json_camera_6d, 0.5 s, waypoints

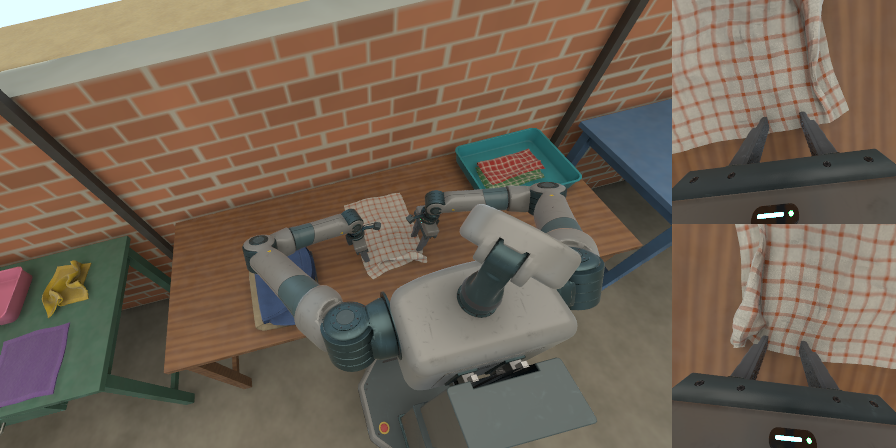R 343 74 1337, -5 58 81, -19 -81 56, 58. L 122 121 1335, 26 51 82, 19 80 -56, 58. Base. Camera 1198, -11 -55 -83
{"right": {"position": [0.343, 0.074, 1.337], "rotation": [-0.981, 0.130, -0.147, -0.191, -0.805, 0.561], "gripper": 0.058}, "left": {"position": [0.122, 0.121, 1.335], "rotation": [0.946, -0.304, -0.113, 0.192, 0.805, -0.562], "gripper": 0.058}, "base": [0.000, 0.000, 0.000]}

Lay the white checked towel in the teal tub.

{"right": {"position": [0.344, 0.076, 1.341], "rotation": [-0.981, 0.130, -0.146, -0.191, -0.804, 0.563], "gripper": 0.050}, "left": {"position": [0.122, 0.124, 1.339], "rotation": [0.945, -0.305, -0.113, 0.192, 0.804, -0.563], "gripper": 0.042}, "base": [0.000, 0.000, 0.000]}
